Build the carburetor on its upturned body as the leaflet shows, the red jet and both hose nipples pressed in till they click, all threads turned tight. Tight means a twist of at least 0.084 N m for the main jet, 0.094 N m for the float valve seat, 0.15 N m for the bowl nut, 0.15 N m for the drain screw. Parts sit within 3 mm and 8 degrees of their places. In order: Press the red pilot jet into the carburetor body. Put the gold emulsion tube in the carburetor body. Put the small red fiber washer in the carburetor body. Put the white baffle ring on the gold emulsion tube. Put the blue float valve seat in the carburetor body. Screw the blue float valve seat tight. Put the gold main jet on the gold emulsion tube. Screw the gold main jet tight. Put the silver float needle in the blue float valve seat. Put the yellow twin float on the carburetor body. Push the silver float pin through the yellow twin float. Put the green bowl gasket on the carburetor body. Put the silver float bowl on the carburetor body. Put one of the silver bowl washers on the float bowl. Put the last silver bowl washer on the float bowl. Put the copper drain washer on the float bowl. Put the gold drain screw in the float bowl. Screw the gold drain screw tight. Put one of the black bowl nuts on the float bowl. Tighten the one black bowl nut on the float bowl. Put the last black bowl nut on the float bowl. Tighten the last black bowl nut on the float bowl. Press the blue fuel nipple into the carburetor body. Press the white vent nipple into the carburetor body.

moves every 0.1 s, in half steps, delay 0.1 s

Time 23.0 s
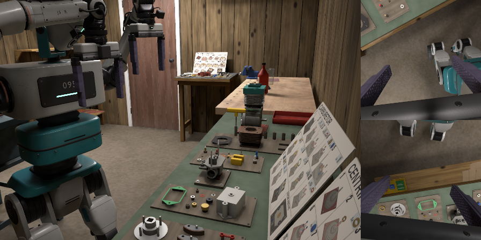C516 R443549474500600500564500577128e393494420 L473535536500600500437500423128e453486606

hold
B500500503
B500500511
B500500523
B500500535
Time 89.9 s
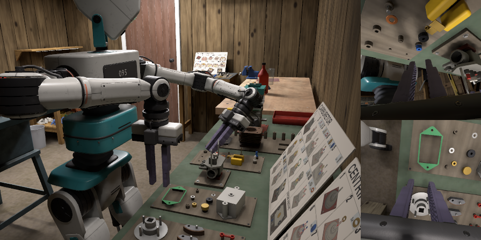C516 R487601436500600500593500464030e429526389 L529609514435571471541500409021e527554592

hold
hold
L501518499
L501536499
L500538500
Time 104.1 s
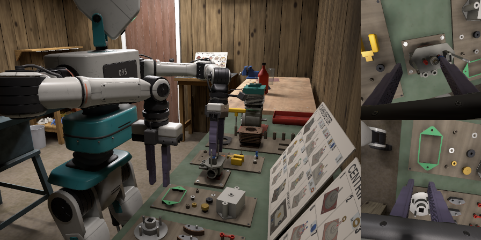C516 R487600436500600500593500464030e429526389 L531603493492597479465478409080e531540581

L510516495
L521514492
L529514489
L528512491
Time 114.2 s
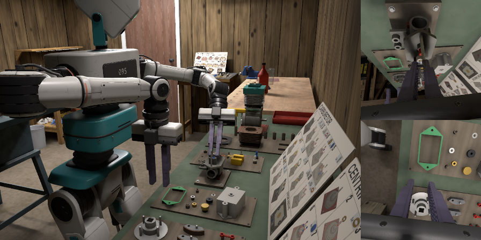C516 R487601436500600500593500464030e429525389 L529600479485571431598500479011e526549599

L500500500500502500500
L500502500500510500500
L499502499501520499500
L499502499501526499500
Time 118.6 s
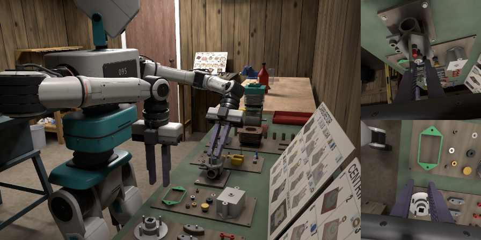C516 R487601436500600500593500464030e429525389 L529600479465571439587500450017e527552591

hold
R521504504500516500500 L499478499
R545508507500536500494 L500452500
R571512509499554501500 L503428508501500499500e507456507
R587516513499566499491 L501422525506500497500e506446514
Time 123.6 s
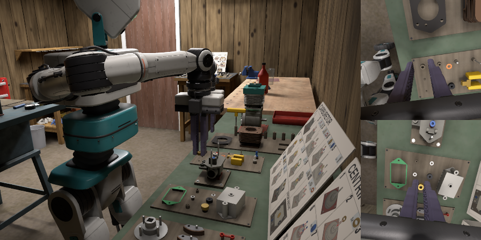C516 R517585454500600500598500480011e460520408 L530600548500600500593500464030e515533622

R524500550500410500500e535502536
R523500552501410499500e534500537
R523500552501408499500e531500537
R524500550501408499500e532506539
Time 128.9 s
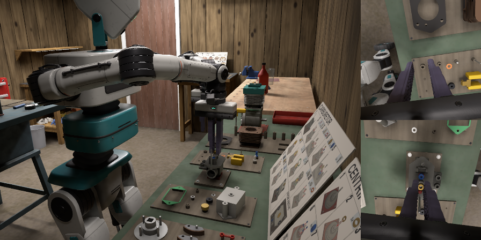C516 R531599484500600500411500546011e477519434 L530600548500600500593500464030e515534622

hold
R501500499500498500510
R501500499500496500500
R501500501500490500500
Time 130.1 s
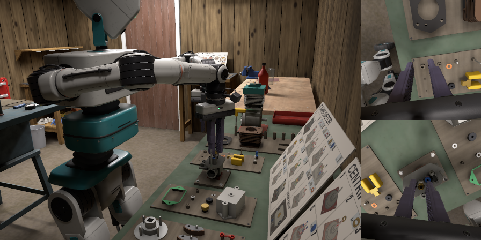C516 R531599485500600500426500432021e478523433 L530600548500600500593500464030e515534622

R500500500500392500500
R500500500500392500500
R500500500500392500500
R500500500500392500500
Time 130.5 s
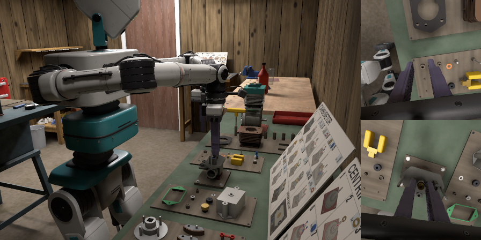C516 R531599485500600500499500400021e478525432 L530600548500600500593500464030e515534622

R500500500500394500500
R500500500500394500500
R500500500500392500500
R500500500501392501500
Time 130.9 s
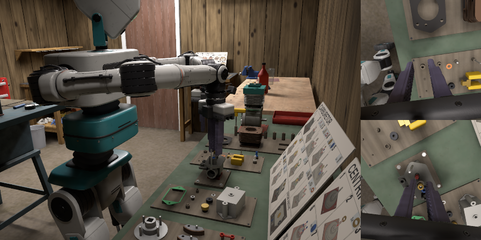C516 R531599485500600500572500430021e478527432 L530600548500600500593500464030e515534622

R500500500501392501500
R500500500500392500500
R500500500500392500500
R500500500500392500500
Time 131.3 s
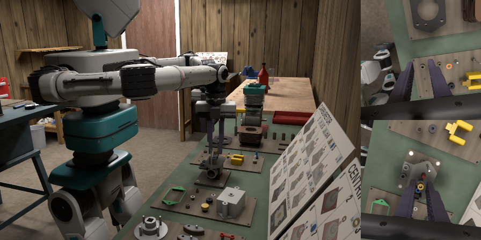C516 R531599485500600500600500504021e478528432 L530600548500600500593500464030e515534622

R500500500500392500500
R500500500500392500500
R500500500500394500500
R500500500500394500500
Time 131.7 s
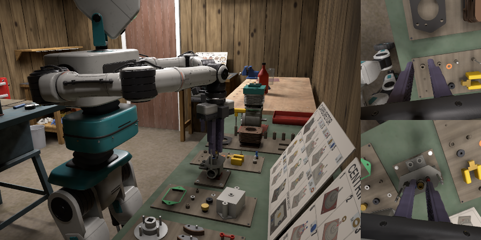C516 R531599485500600500566500575021e478529432 L530600548500600500593500464030e515534622

R500500500500392500500
R500500500500392500500
R500502500500392500500
R500502500500392500500
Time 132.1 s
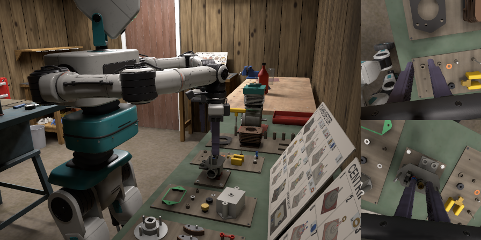C516 R531599485500600500490500600021e478530431 L530600548500600500593500464030e515534622

R500500500500400500486
R500498500500436500500
R500500500500476500500
R500500500
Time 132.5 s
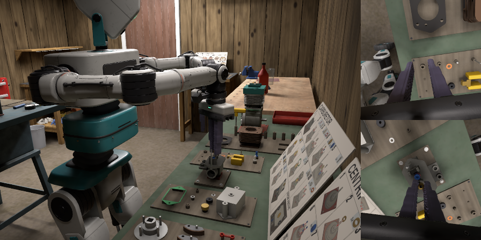C516 R531599485500600500444500583012e478531431 L530600548500600500593500464030e515534622

hold
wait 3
R500500500499546501500e500490503
R500500500499592501500
R500500500500608500500
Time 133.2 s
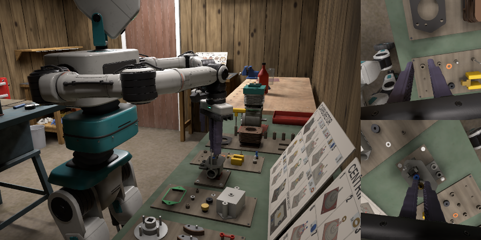C516 R531599485499600500475500597012e478529432 L530600548500600500593500464030e515533622

R500500500499608499500
R500500500500610500500
R500500500500610500500
R500500500500610500500
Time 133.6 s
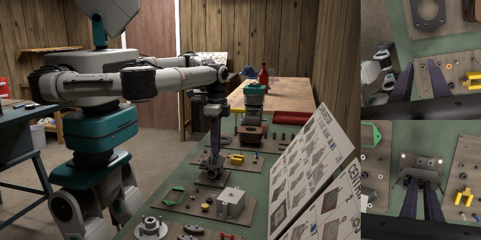C516 R531599485500600500554500584012e478529432 L530600548500600500593500464030e515533622

R500500500500610500500
R501500501500610500500
R501500501499610499500
R501500501499610499500
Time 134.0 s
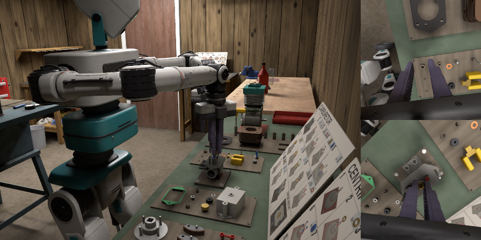C516 R531599485500600500599500516012e478528432 L530600548500600500593500464030e515533622

R501500501500608500500
R503500500500608500500
R503500500500610500500
R503500500500610497500e499488499
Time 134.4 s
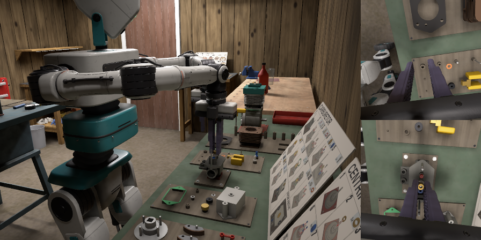C516 R531599485499600500579501439011e478527432 L530600548500600500593500464030e515533622

R501500499500610497500
R501500499499610499500
R501500499500610500500
R500500500500610500500
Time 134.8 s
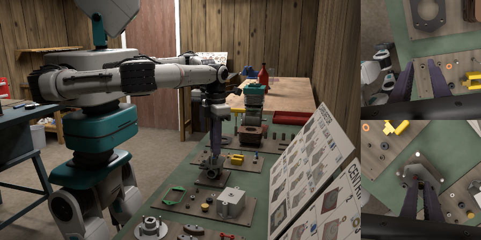C516 R531599485500600500509500400011e478525432 L530600548500600500593500464030e515533622

R500500500499610499500
R500500500499610499500
R500500500500610500500
R500500500500610500500
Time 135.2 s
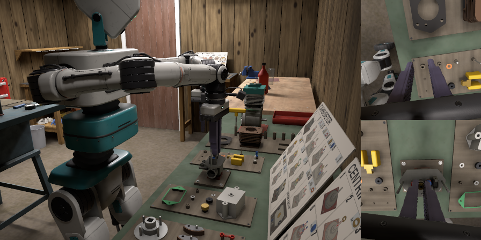C516 R531599485500600500432500427011e478524432 L530600548500600500593500464030e515533622

R501500501500610500500e500486506
R501500501500610500500
R501500501500610500500
R500500500500610500500
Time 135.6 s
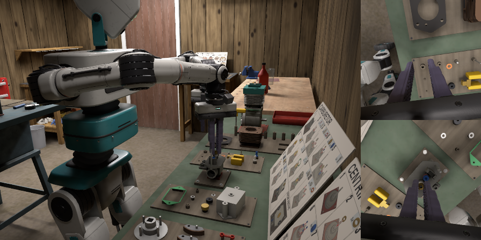C516 R531599485500600500400500501011e478521433 L530600548500600500593500464030e515533622

R501500501500602500500
R501500501500562500500
R503500500500522500500
hold
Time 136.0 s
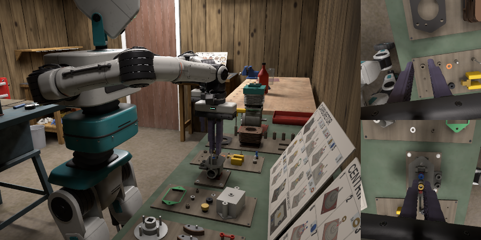C516 R531599485500600500412500548011e478520433 L530600548500600500593500464030e515533622

hold
R501500501500498500510
R501500501500490500500
R501500501500452500500
R503500500500410500500
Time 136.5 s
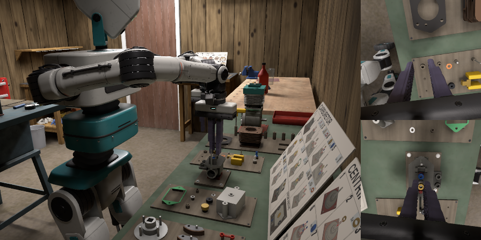C516 R531599485500600500409500542012e478520434 L530600548500600500593500464030e515533622

R500500500500392500500
R499500499500390500500
R499500499500390500500
R500502500500390500500
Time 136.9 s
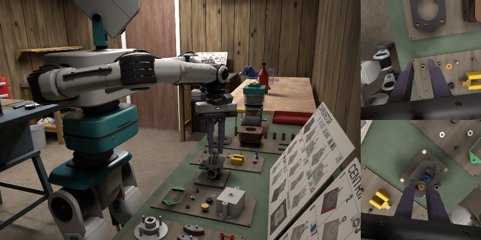C516 R531599485500600500407500464021e478523433 L530600548500600500593500464030e515533622

R500502500500390500500
R500500500500390500500
R500498500500390500500
R500500500501392501500
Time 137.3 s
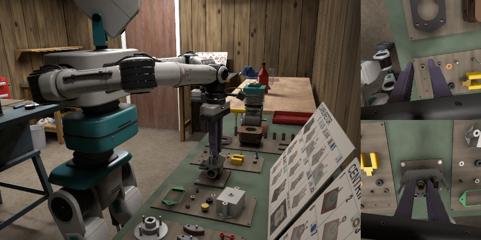C516 R531599485500600499464500407021e478525432 L530600548500600500593500464030e515533622

R500500500501392501500
R500500500500390500500
R500500500500390500500
R500500500500390500500
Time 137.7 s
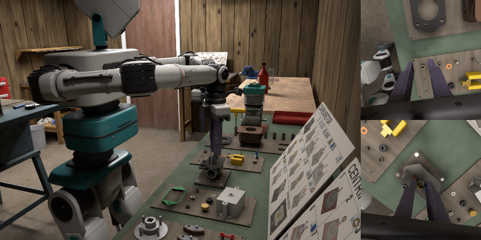C516 R531599485500600500544500410021e478527432 L530600548500600500593500464030e515533622

R500500500500390500500
R500500500500392500500
R500500500501392501500
R500500500501390501500
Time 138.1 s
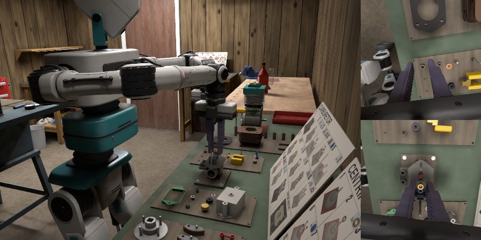C516 R531599485500600500596500471021e478528432 L530600548500600500593500464030e515533622

R500500500500390500500
R500500500500390500500
R500500500500390500500
R500502500500392500500
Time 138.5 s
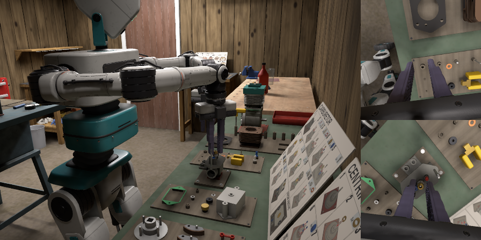C516 R531599485500600500586500551021e478529432 L530600548500600500593500464030e515533622

R500500500500392500500
R500500500500390500500
R500500500500390500500
R500500500500390500500
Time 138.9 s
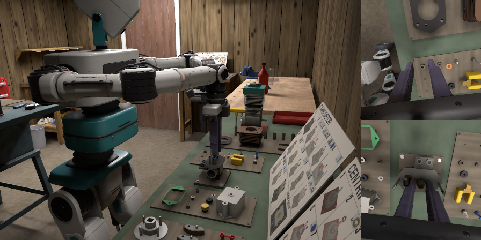C516 R531599485500600500521500598021e478530431 L530600548500600500593500464030e515533622

R500500500500390500500
R500500500500398500486
R500500500500436500500
R501500499499476501500
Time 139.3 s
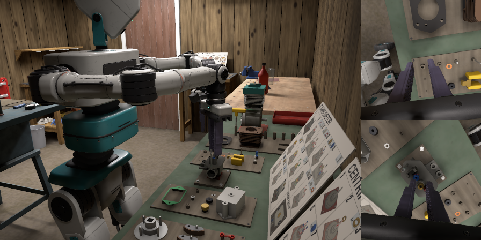C516 R531599485500600500447500585021e478531431 L530600548500600500593500464030e515533622

hold
hold
hold
hold
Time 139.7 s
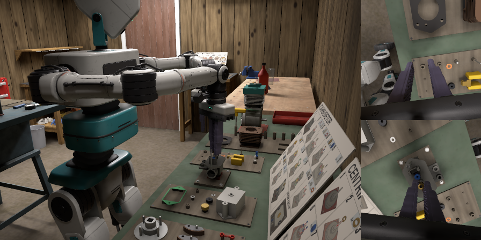C516 R531599485499600500443500582012e478531432 L530600548500600500593500464030e515533622

hold
R500500500500546500500
R500500500499592499500e497490497
R500500500499608499500
R500500500500610500500
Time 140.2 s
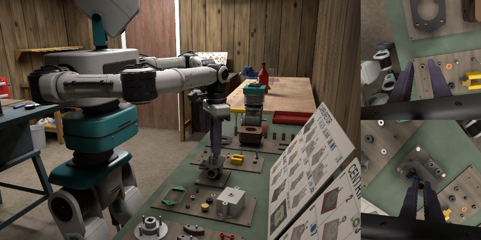C516 R531599485500600500494500600012e478530432 L530600548500600500593500464030e515533622

R500500500500610500500
R500500500500610500500
R500500500500610500500
R500500500500610500500
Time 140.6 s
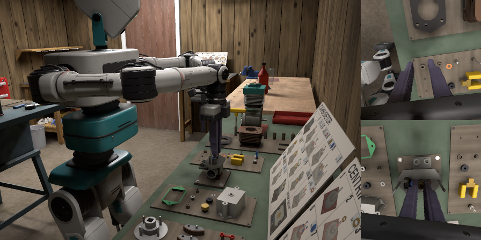C516 R531599485500600500570500571012e478529432 L530600548500600500593500464030e515533622

R500500500499610499500
R501500501499610499500
R501500501500610500500
R501500501500610500500
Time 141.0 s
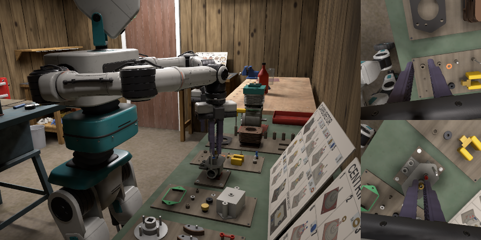C516 R531599485500600500600500497012e478528432 L530600548500600500593500464030e515533622

R501500501500610500500e500486503
R501500501500610500500
R501500501499610499500
R501500501499610499500
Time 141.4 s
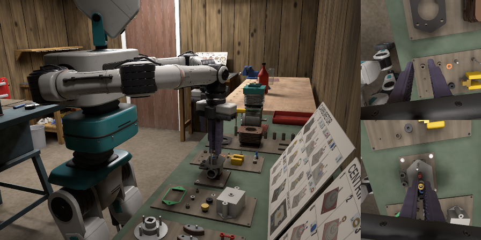C516 R531599485499600500565500424012e478526432 L530600548500600500593500464030e515533622

R503500500500610497500
R503500500500610497500
R501500499500610500500
R500500500500610500500
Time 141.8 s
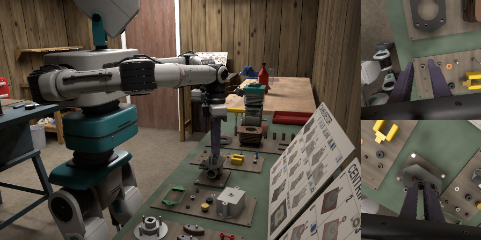C516 R531599485500600500488500401011e478525432 L530600548500600500593500464030e515533622

R500500500500610500500
R500500500500610500500
R500500500500610500500
R501500501499610501500
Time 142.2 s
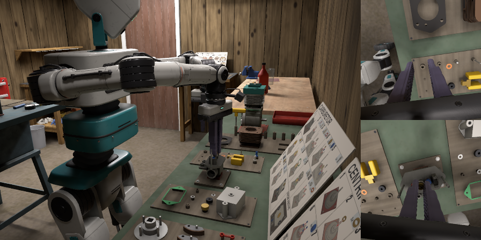C516 R531599485500600500418500442011e478523432 L530600548500600500593500464030e515533622

R501500501499610501500
R501500501499610499500
R501500501499610499500
R501500501500602500500
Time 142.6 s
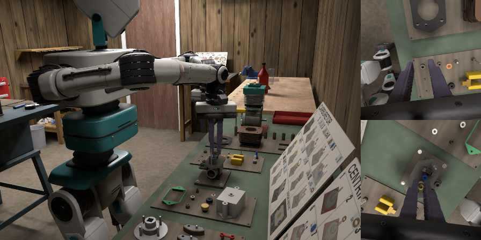C516 R531599485500600500402500521011e478521433 L530600548500600500593500464030e515533622

R501500501500564500500
hold
hold
hold
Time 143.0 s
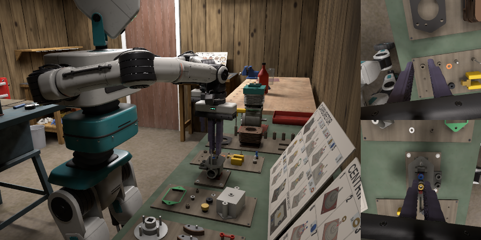C516 R531599485500600500412500548011e478521433 L530600548500600500593500464030e515533622

R501500501500498500510
R501500501500490500500
R501500501500452500500
R501500501500412500500
R501500501500394500500
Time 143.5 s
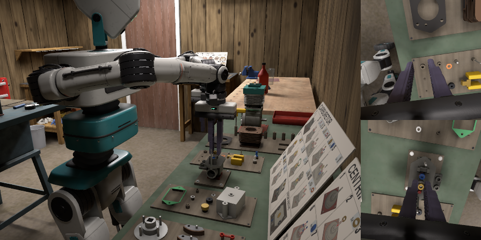C516 R531599485500600499401500516021e478522433 L530600548500600500593500464030e515533622

R500500500501392501500
R499500499501392501500
R499500499500394500500
R500500500501394499500
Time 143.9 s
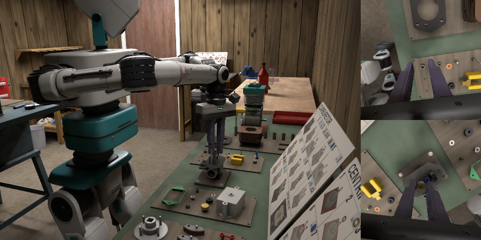C516 R531599485500600500420499440021e478524433 L530600548500600500593500464030e515533622

R500500500501392499500
R500500500500392500500
R500500500500394500500
R500502500500394500500
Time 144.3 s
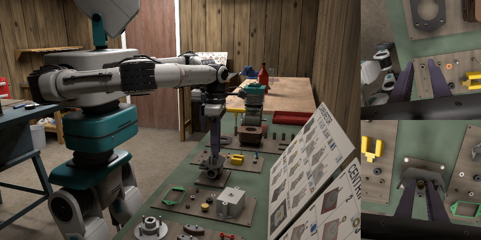C516 R531599485500600500489500401021e478526432 L530600548500600500593500464030e515533622

R500500500500392500500
R500500500500392500500
R500500500500394500500
R500500500500394500500
